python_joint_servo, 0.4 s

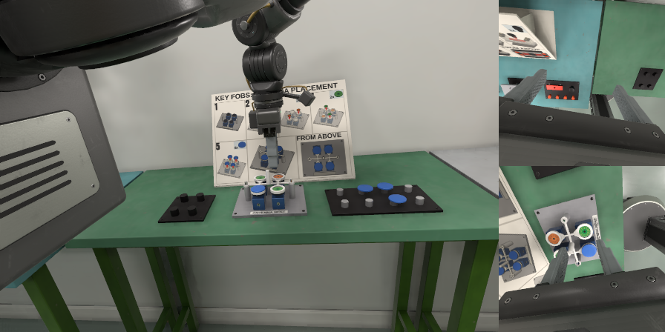R joints 106 31 -116 106 -69 8 64, 513 -239 133, 0 0 -100, -99 -16 0, 47. L joints 134 32 -136 81 -79 39 127, 563 388 345, 0 0 -100, 0 -100 0, 110. Torso joints 780. Base. Camera -61 -374 348, 88 30 -36, 28 -95 -12
right.servo_j([1.847, 0.548, -2.026, 1.849, -1.206, 0.142, 1.117])
right.gripper.move(0.047)
left.servo_j([2.346, 0.565, -2.370, 1.414, -1.372, 0.674, 2.225])
left.gripper.move(0.110)
torso.move(0.780)
base.move(0.000, 0.000, 0.000)

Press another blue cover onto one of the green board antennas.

right.servo_j([1.817, 0.672, -2.100, 1.682, -1.175, 0.150, 0.832])
left.servo_j([2.347, 0.565, -2.370, 1.415, -1.372, 0.673, 2.225])
